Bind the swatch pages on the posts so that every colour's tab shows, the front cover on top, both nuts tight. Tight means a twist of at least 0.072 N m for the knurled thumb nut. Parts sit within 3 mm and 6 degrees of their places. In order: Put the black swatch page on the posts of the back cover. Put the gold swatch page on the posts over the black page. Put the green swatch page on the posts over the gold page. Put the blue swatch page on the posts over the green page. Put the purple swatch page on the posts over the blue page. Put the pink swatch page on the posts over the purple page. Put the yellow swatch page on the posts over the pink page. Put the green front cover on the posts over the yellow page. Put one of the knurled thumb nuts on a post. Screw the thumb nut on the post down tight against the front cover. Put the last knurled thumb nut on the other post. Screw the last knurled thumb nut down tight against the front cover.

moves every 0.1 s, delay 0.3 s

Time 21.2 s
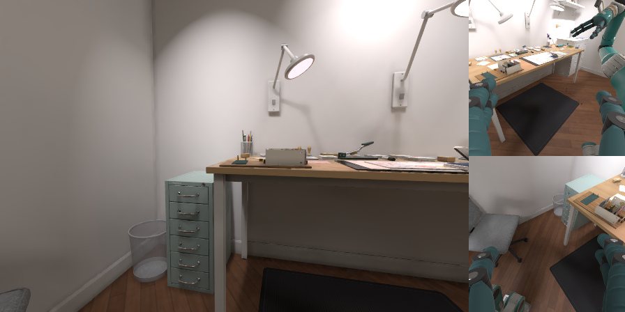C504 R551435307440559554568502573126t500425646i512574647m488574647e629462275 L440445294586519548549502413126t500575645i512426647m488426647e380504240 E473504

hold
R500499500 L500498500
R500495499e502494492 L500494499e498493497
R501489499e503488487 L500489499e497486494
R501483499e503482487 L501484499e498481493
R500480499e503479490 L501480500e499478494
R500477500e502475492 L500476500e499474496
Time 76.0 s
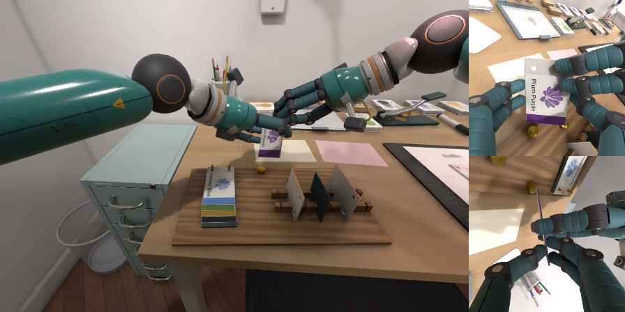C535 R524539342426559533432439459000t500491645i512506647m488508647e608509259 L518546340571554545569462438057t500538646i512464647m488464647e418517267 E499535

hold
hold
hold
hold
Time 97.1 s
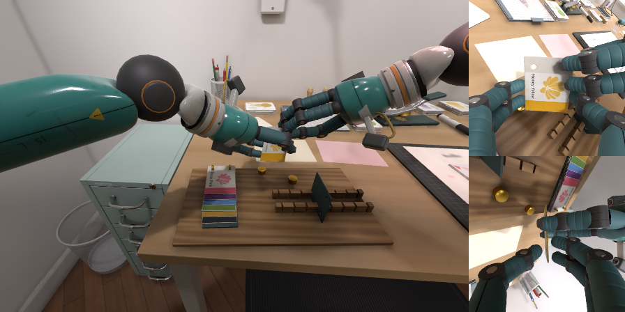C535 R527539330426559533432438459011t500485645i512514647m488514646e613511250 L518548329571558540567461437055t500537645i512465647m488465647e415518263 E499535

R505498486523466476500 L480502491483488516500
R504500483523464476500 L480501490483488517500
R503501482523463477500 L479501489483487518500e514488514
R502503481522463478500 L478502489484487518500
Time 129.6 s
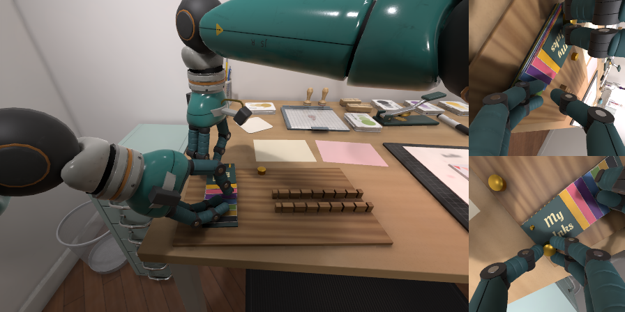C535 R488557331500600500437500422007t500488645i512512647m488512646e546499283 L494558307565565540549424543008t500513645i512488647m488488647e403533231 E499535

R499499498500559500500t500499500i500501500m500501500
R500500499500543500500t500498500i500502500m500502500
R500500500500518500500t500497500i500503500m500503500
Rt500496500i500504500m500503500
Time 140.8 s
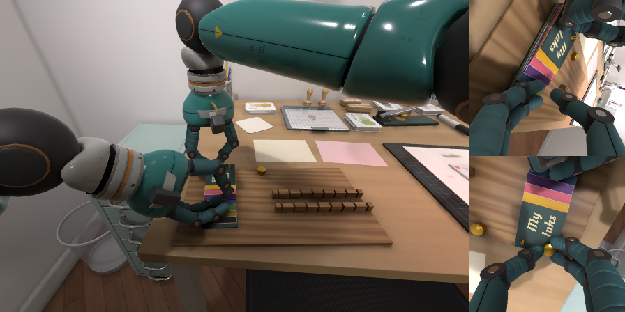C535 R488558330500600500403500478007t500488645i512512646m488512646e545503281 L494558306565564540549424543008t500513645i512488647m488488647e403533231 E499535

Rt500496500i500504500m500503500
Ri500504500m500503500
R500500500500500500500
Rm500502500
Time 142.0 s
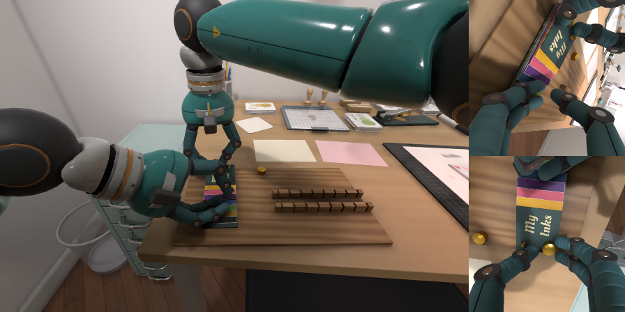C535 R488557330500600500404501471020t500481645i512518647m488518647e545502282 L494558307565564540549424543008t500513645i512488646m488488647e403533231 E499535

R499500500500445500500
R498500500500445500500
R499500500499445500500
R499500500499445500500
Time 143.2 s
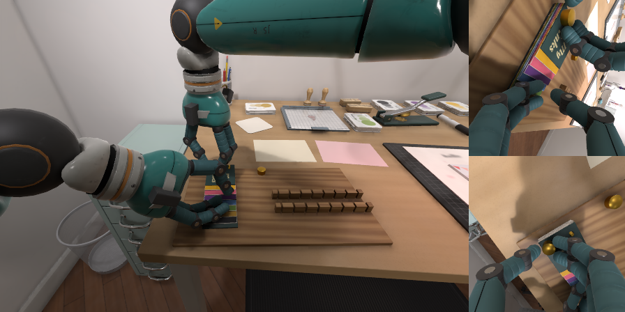C535 R487558330500600500593500464014t500484645i512515647m488515647e548493287 L494558306565564540549424543008t500513645i512488647m488488647e403533231 E499535

R500500501500547501500t500508496i500494497m500495497
R500500501500554500500t500514494i500490496m500491496
R500500501500554499500t500515493i500490495m500489495e496508496
R500500501500555500500t500510496i500493497m500492497
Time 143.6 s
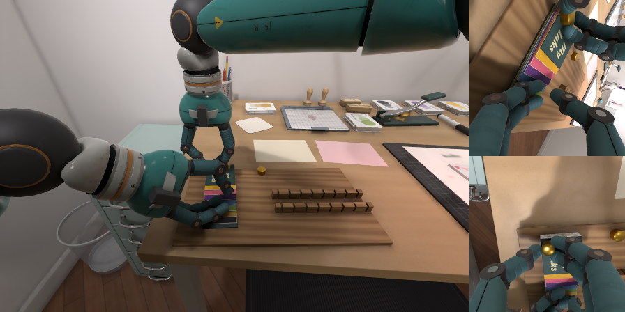C535 R487558330500600500600500492010t500485646i512513647m488512647e548491287 L494558307565564540549424543008t500513645i512488647m488488647e403533231 E499535

R501500501500555500500t500509496
R501499501500554500500
R501500501500555500500
R501500500500555500500
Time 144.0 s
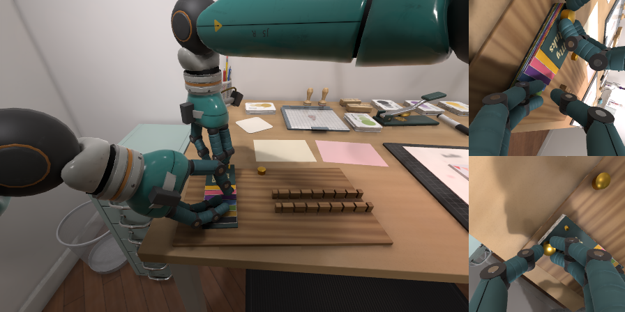C535 R487558330500600500563500422007t500488645i512512646m488511646e547494286 L494558306565564540549424543008t500513645i512488647m488488647e403533231 E499535

R502499500501554500500e498509495
R502499500501554500500
R501500499500555500500
R500500499500554500500 Li500495501
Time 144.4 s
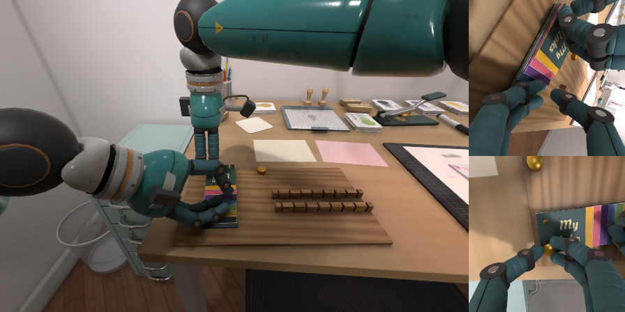C535 R488558331500600500486500401007t500487645i512512646m488512646e547497285 L494558307565564540549424543008t500513645i512488647m488488647e403533231 E499535

R500500499500555500500
R500499499500554500500t500508497i500494498
R501500499500555500500t500504499i500497499m500497499
R500500498500554500500t500499500i500501500m500501500e494511493
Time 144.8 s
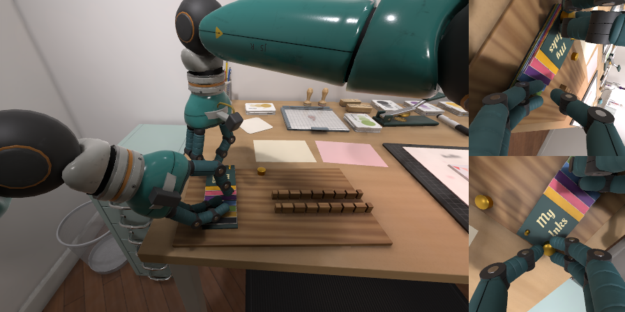C535 R488558330500600500419500442007t500487645i512512646m488512646e546501282 L494558307565564540549424543008t500513645i512488647m488488647e403533231 E499535

R499499499500538500500t500498500i500502500m500502500
R500500500500517500500t500497499i500504500m500502499 Li500494501
Rt500497499i500505500m500503499
Rt500497500m500503500
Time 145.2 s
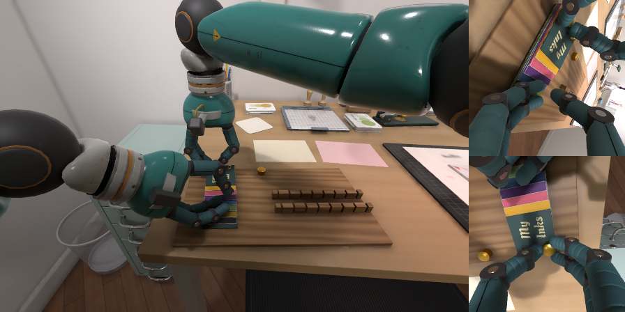C535 R488558330500600500402500518009t500486646i512512646m488513647e544505280 L494558306565564540549424543008t500513645i512488647m488488647e403533231 E499535

R500500500500499500500t500498500m500503500
R500500501500484500500 Li500494502
R501499501500464500500t500499500i500501500
R501499501500452500500
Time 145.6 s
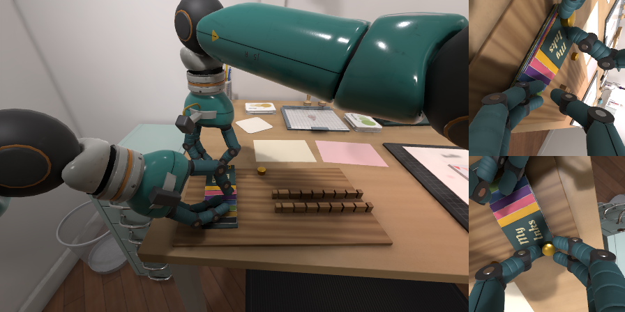C535 R488558329500600500406500533017t500482645i512517646m488516646e544505279 L494558307565564540549424543008t500513645i512488646m488488647e403533231 E499535

R500500501500448500500
R500500502500447500500t500499500 Li500494502
R500500502500448500500i500501500
R500500501500449499500e501494504
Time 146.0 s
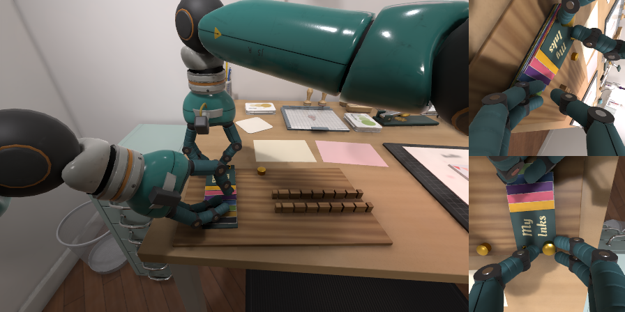C535 R488557330500600500402500479019t500481645i512518646m488518646e546502282 L494558307565564540549424543008t500513645i512488646m488488647e403533231 E499535

R498500501500449500500
R498501500499448500500
R499500501500448500500
R499500500500448500500
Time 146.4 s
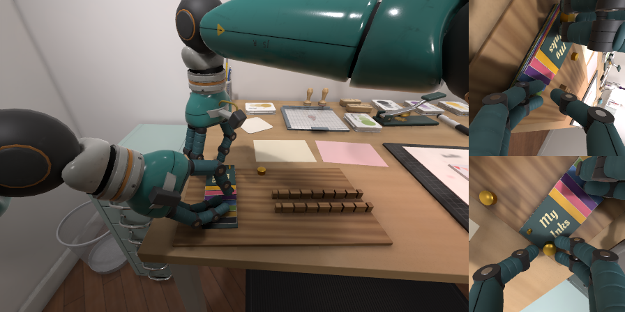C535 R488557330500600501445501417020t500481645i512518646m488518646e547499284 L494558307565564540549424543008t500513645i512488647m488488647e403533231 E499535

R499500500500448500500i500499500
R499500500500448500500t500504500i500496500m500496500
R499501500500449500500
R499501499500464500500i500496500e499499500
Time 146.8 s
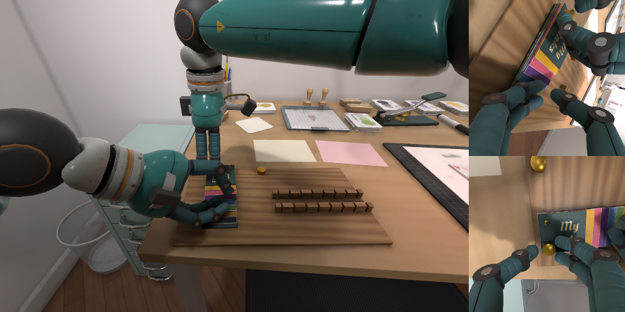C535 R488557330500600500519500402020t500481645i512519646m488518646e548495286 L494558307565564540549424543008t500513645i512488647m488488647e403533231 E499535

Rt500504500i500496500m500496500
R500501500500511500500t500504500i500496500m500501500
R501501501500535500500i500496500
R501500501500547500500t500502499i500498499m500498499
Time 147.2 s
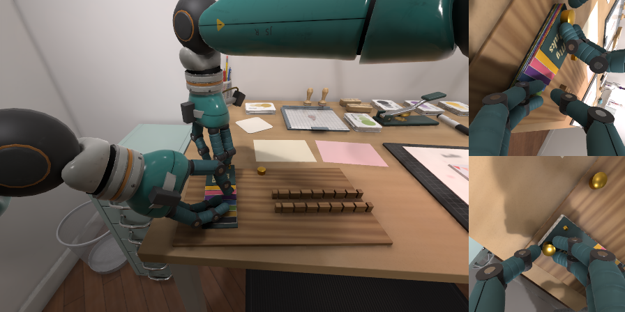C535 R487558330500600501570501429014t500484645i512515646m488515646e548494286 L494558307565564540549424543008t500513645i512488647m488488647e403533231 E499535

R501500501500551500500t500507497i500495498m500493498
R501500500500551500500t500511495i500493497m500490497
R501500500500550500500t500509496i500495498m500492497
R500500499500550500500m500491497
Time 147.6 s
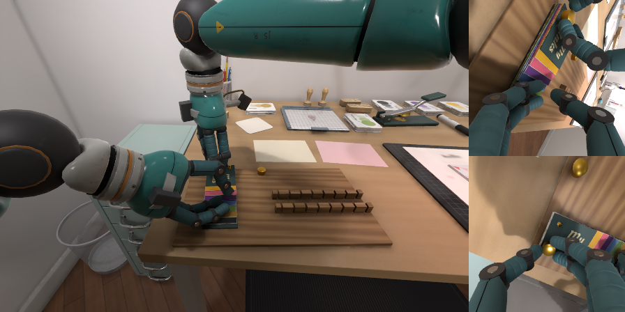C535 R488558331500600501528500404010t500486645i512512646m488515646e547496285 L494558307565564540549424543008t500513645i512488647m488488647e403533231 E499535

R500500499500550500500t500508497m500490497e498510495
R500500499500551500500t500509496m500487496
R501500500500551500500t500511496i500499500m500485495
R500499500501551500500t500512495i500498500m500484494
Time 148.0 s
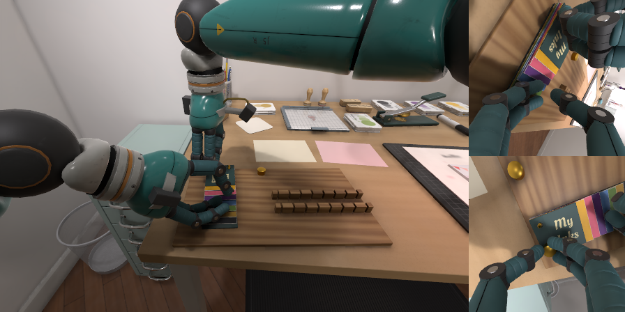C535 R488558330500600500455500411006t500488644i512507645m488515647e547499283 L494558307565565541549424543008t500513645i512488647m488488647e403533231 E499535

R500500500501550500500i500499500m500483493 L500502500i500494501
R500500500500535500500i500498500m500482493
R500501501500516500500t500511495m500481492
Ri500502501
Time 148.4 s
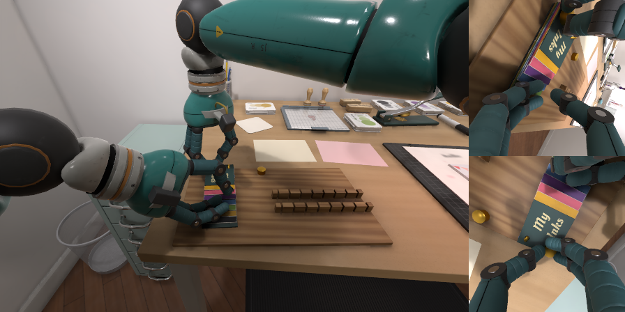C535 R488557330500600500410500457004t500489644i512506644m488516647e546501282 L494558307565564541549424543008t500513645i512488647m488488647e403533231 E499535

hold
Rt500510496m500482493
R500500502t500505498i500501500m500492497
R500499502500499500500t500499500i500501500m500501500
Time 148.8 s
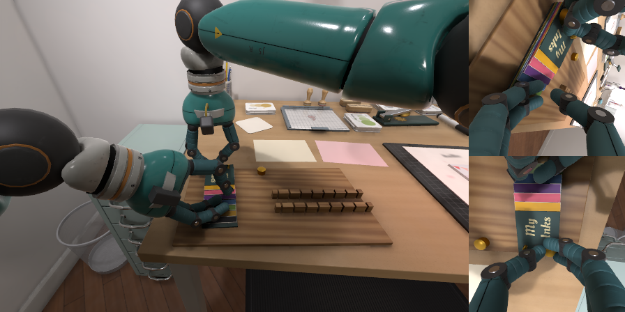C535 R488557330500600500401500488002t500490644i512504644m488516647e546503281 L494558307565564541549424542008t500513645i512488646m488488647e403533231 E499535

R500499502500482500500t500498500i500502500m500502500 Li500494502
R500500503500458500500t500497500i500503501m500503500
R500501503500443500500t500496500i500505501m500503500e502493504
R500501502500441500500t500494500i500510501
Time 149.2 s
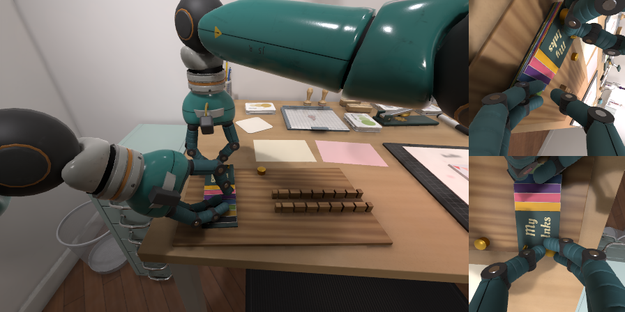C535 R488557330500600500401500488004t500489644i512504643m488517647e546503281 L494558307565564541549424542008t500513645i512488646m488488647e403533231 E499535

R500501502500458500500t500495501i500513502m500500499
R500502501500482500500i500513502
Rt500498501i500510502
Ri500502501
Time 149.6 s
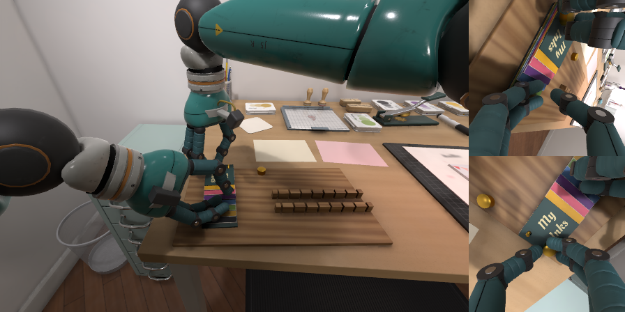C535 R488557330500600500435500424013t500485644i512509644m488520647e547500283 L494558307565564541549424542008t500513645i512488647m488488647e403533231 E499535

hold
Ri500497500
Rt500501500i500499500m500499500
R499501501t500505500i500495500m500495500
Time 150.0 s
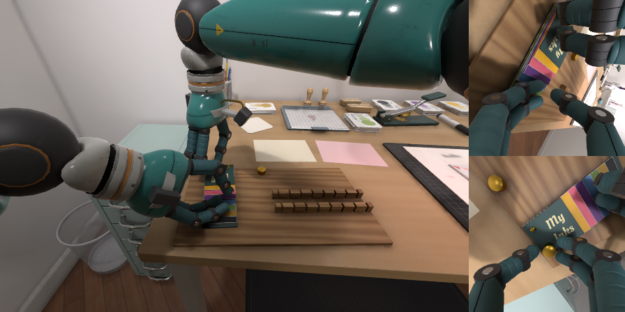C535 R488558330500600500448500415021t500481645i512520647m488519646e547499283 L494558307565564541549424543008t500513645i512488647m488488647e403533231 E499535

R498501501
Rt500505500i500495500m500495500
Rt500505500i500495500m500495500
R500500500500510500500t500505500i500495500m500498500
R500500500500523500500t500499500i500495500m500500499
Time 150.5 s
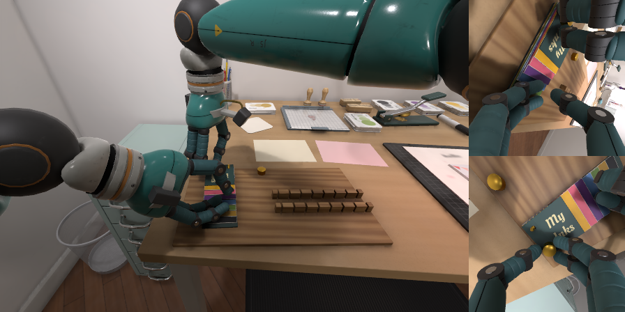C535 R488558331500600500448500415012t500486645i512515647m488515647e546499283 L494558307565564541549424543008t500513645i512488647m488488647e403533231 E499535

R500501500500530500500t500504498i500497499m500495498
R500501500500532500500t500509496i500494497m500491497 Li500495501
R501500500500523500500t500513494i500493496m500489496
R500500501500510500500t500514494i500492496m500489496
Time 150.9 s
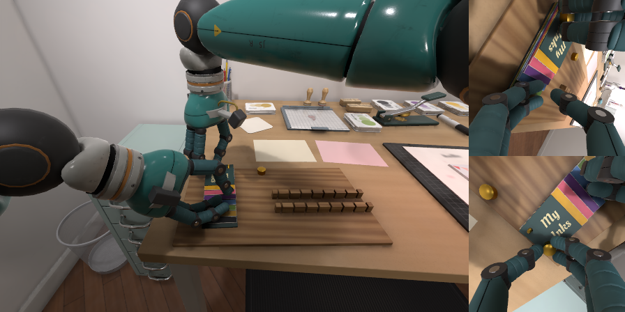C535 R488558330500600500430500428010t500486646i512512647m488515647e546499283 L494558307565564541549424543008t500513645i512488647m488488647e403533231 E499535

R500500501t500515493m500488495
Ri500492497
hold
hold
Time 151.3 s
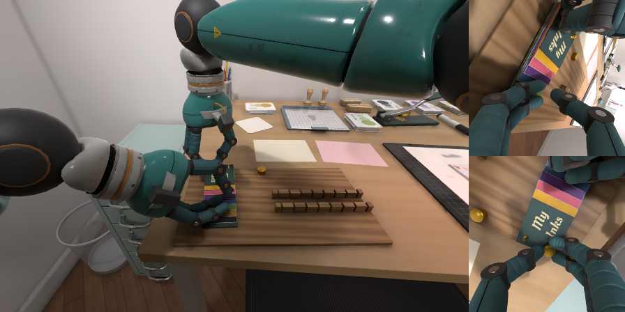C535 R488558330500600500414500449007t500488645i512511646m488513646e545501282 L494558307565564541549424543008t500513645i512488646m488488647e403533231 E499535

hold
hold
Rt500511495i500493497m500489496 Li500494502
Rt500509496i500495498m500491497
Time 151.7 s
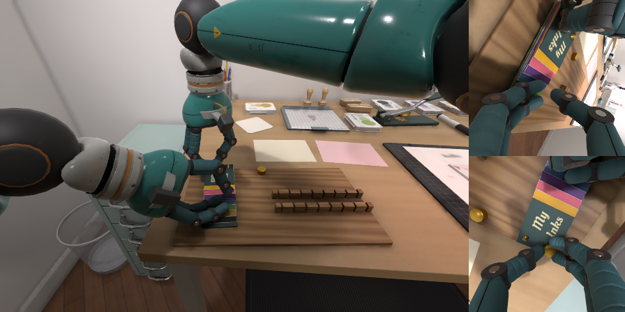C535 R488558330500600500414500449006t500489645i512511646m488513646e545501282 L494558307565564541549424543008t500513645i512488646m488488647e403533231 E499535

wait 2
R500500500500502500500
R500500500500513500500
R500500500500522500500
R500500500500517500500
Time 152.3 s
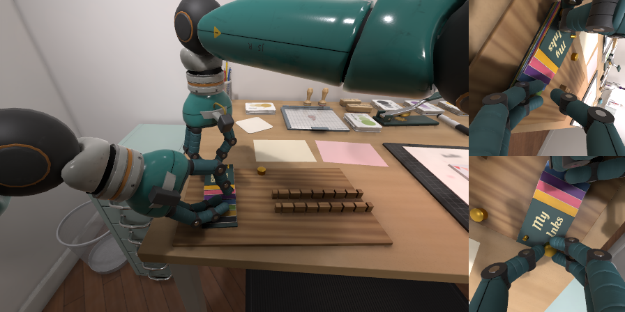C535 R488558330500600500414500449007t500489645i512512646m488513647e545501282 L494558307565564541549424542008t500513645i512488647m488488647e403533231 E499535

Rt500510495i500493497m500489496
Rt500512495i500492497m500488495
Rt500513494i500491497m500487495 Li500495501
Rt500510496i500494498m500490497
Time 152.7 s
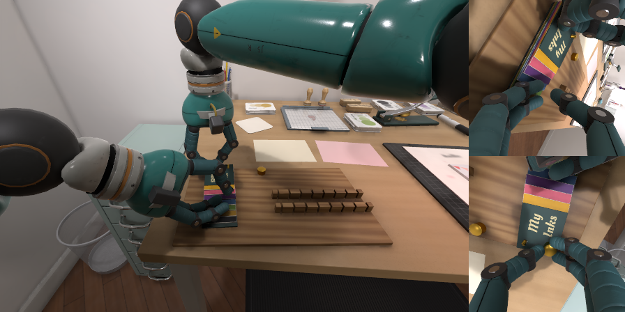C535 R488558330500600500405500470007t500489645i512511646m488514647e545501282 L494558307565564541549424542008t500513645i512488647m488488647e403533231 E499535

Rt500503499i500498499m500497499
R500499500t500499500i500501500m500501500
Rt500498500i500503500m500502500
Rt500497500i500504500m500503500
Rt500496500i500505500m500504500
hold
Ri500503500m500502500
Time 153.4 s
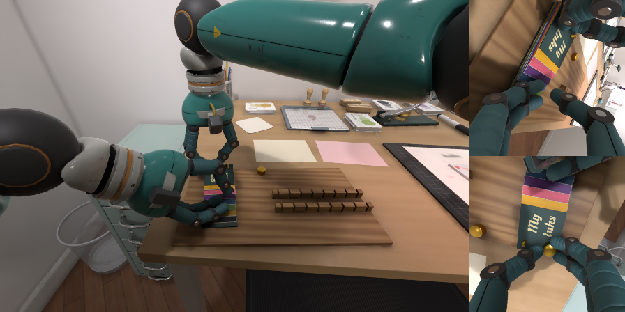C535 R488558330500600500405500470010t500487645i512512646m488516647e545501282 L494558307565564541549424542008t500513645i512488647m488488647e403533231 E499535

Rt500498500i500501500
Rt500498500i500501500m500499499 Li500494502
hold
R500499500
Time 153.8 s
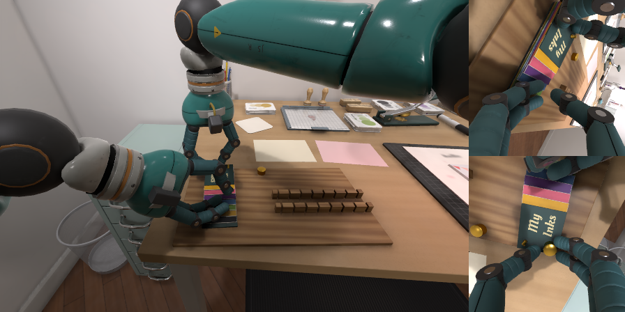C535 R488558330500600500405500470019t500482645i512518646m488519647e545501282 L494558307565564541549424543008t500513645i512488647m488488647e403533231 E499535

R500497500t500498500i500502500m500502500
R500488500500497500500t500498500
R501480501500491500500t500498500
R507482502500476500500
R513490501500460500500 Li500494501
R520497501500452500500e521498504
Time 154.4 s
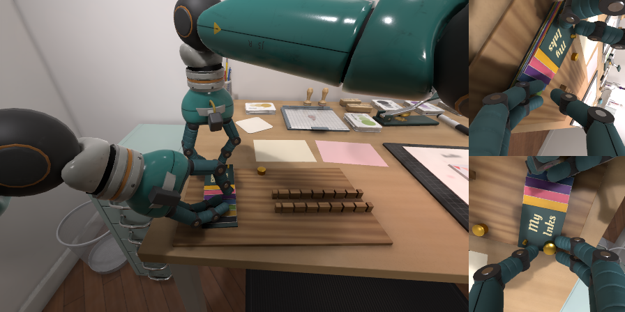C535 R488555330500600500405500468022t500480645i512519646m488519646e546501282 L494558307565564540549424543008t500513645i512488647m488488647e403533231 E499535

R524500503500451500500e524499503
R527503503499450500500e527498503
R528504503499450500500e527496502
R528504503500449500500
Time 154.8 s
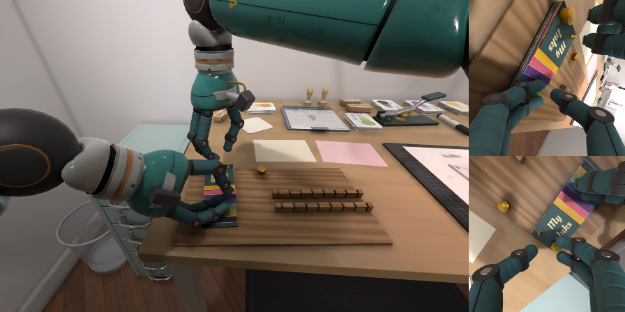C535 R495550331500600500440500420024t500479645i512520646m488520646e555498285 L494558307565564541549424543008t500513645i512488647m488488647e403533231 E499535

R526504502500449500500
R523507501500450500500
R519508502500452500500
R513509502499460500500
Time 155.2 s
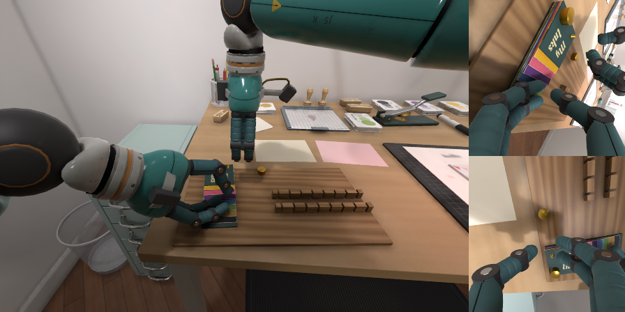C535 R505551332500600500502500400024t500479645i512520646m488520646e564496286 L494558307565564541549424542008t500513645i512488646m488488647e403533231 E499535

R507508501499471500500
R503505501500484500500
hold
hold
